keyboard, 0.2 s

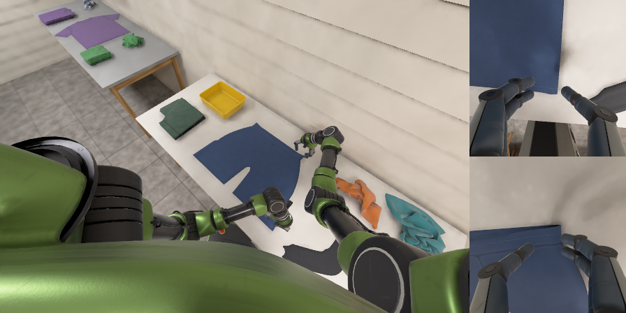R 402 817 479, 0 100 0, 73 0 -68, 41, tips 0 -30 145, 12 29 146, -12 29 146. L 195 816 90, -1 100 0, 73 0 -69, 42, tips 0 30 145, 12 -29 147, -12 -29 147. Base. Camera 1675, 0 88 48, 100 0 0

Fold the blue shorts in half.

R> f2 L> x1
